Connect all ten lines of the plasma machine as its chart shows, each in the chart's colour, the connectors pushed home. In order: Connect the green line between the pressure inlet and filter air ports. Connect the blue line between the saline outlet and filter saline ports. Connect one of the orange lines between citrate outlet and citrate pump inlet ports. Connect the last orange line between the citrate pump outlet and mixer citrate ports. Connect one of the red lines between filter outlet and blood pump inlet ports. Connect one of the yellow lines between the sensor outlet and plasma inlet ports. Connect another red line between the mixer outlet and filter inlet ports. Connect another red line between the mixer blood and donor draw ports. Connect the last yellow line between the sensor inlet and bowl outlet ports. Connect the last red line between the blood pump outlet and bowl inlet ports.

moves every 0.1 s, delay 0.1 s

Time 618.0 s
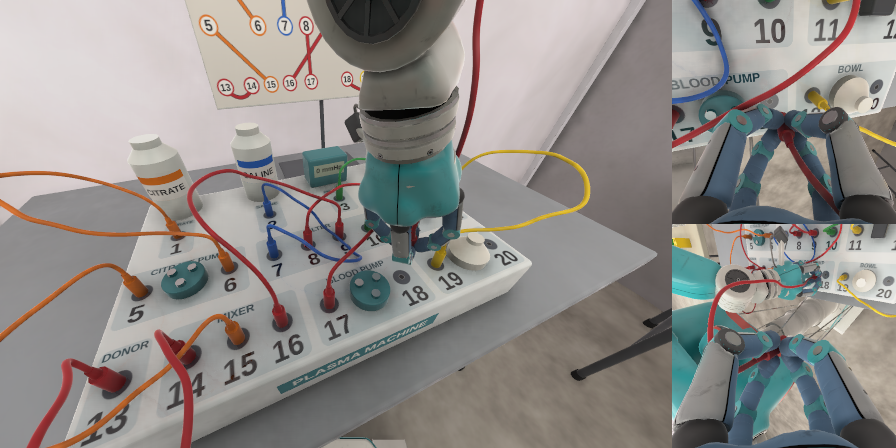C540 R552473304443579476579544456006t500486622i504500622m500506622r486500621e625422258 L522545295524596513535479591006t500510621i509500621m500490621r490500621e459442291 E500541

Rt499510495r517504490 L499506499
Rt499510495r517504490
Rt499510495r517504490
Rt499510495r517504490
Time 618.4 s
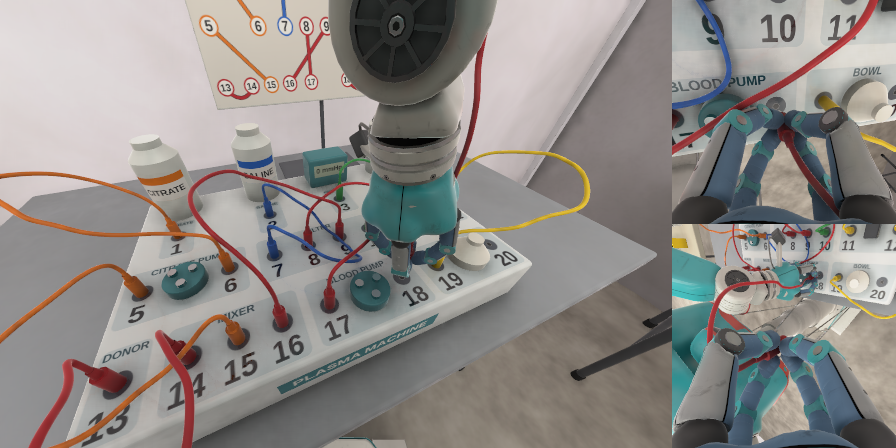C540 R554476305443579476579544456006t500486622i504500622m500506622r486500621e626423258 L522549294521597512536481591006t500510621i509500621m500490621r490500621e461445291 E500541

Rt499510494r517504490
Rt499510494r517504490
Rt499510494r517504490 L500499499
Rt499510495r517504490
Rt499510495r517504490
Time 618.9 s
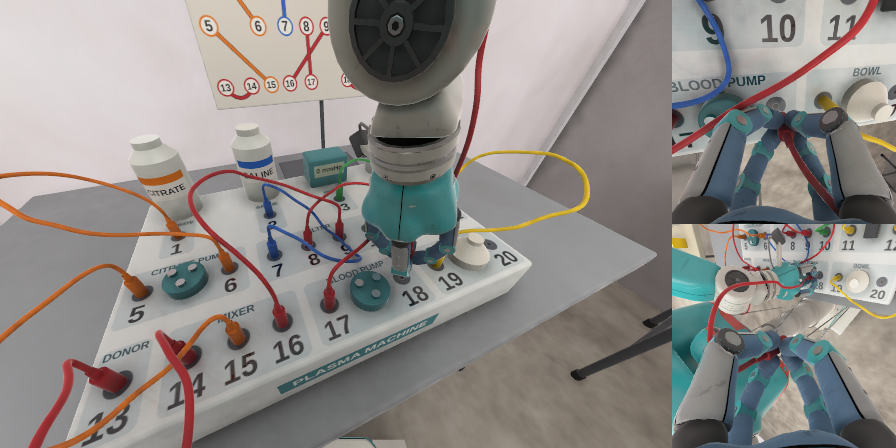C540 R554476305443579476579544456006t500486622i504500622m500506622r486500621e626423258 L522549294521597512536481591006t500510621i509500621m500490621r490500621e461445291 E500541

Rt499510495r517504490
Rt499510495r517504490
Rt499510495r517504490
Rt499510494r517504490
Rt499510494r517504490
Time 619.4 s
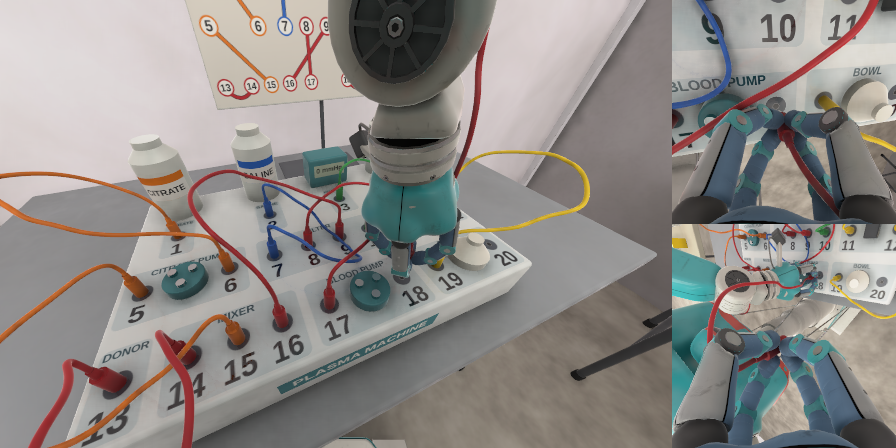C540 R554476305443579476579544456006t500486622i504500622m500506622r486500621e626423258 L522549294521597512536481591006t500510621i509500621m500490621r490500621e461445291 E500541

Rt499510494r517504490
Rt499510495r517504490
Rt499510495r517504490
Rt499510495r517504490
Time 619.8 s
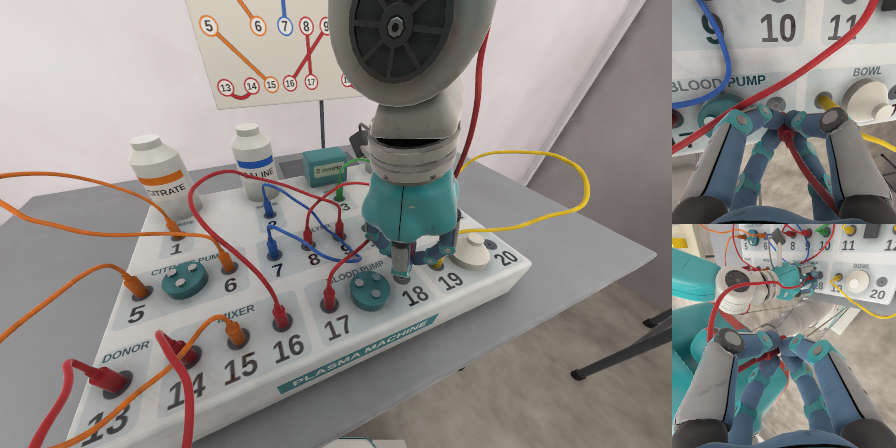C540 R554476305443579476579544456006t500486622i504500622m500506622r486500621e626423258 L522549294521597512536481591006t500510621i509500621m500490621r490500621e461445291 E500541

Rt499510495r517504490
Rt499510495r517504490
Rt499510494r517504490
Rt499510494r517504490
Rt499510494r517504490
Rt499510495r517504490
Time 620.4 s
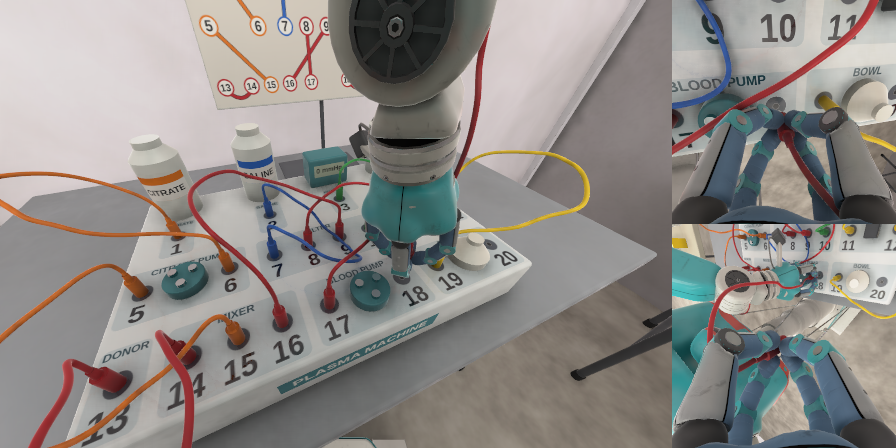C540 R554476305443579476579544456006t500486622i504500622m500506622r486500621e626423258 L522549294521597512536481591006t500510621i509500621m500490621r490500621e461445291 E500541

Rt499510495r517504490
Rt499510495r517504490
Rt499510495r517504490
Rt499510495r517504490
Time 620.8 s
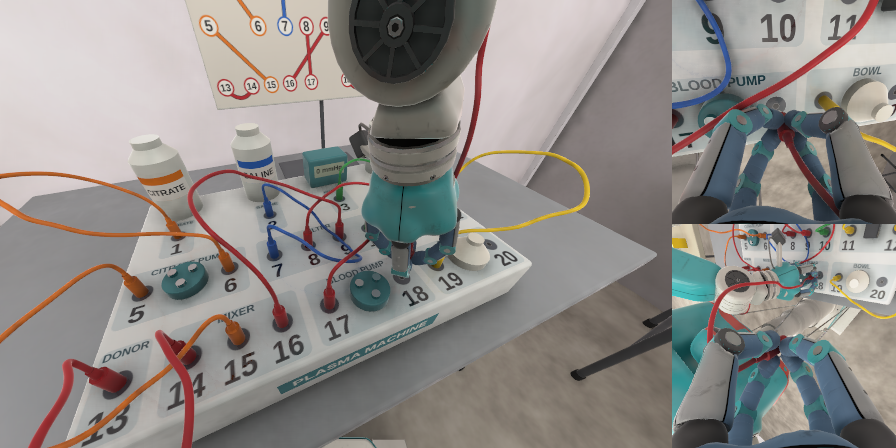C540 R554476305443579476579544456006t500486622i504500622m500506622r486500621e626423258 L522549294521597512536481591006t500510621i509500621m500490621r490500621e461445291 E500541

Rt499510494r517504490
Rt499510494r517504490
Rt499510494r517504490
Rt499510495r517504490
Rt499510495r517504490
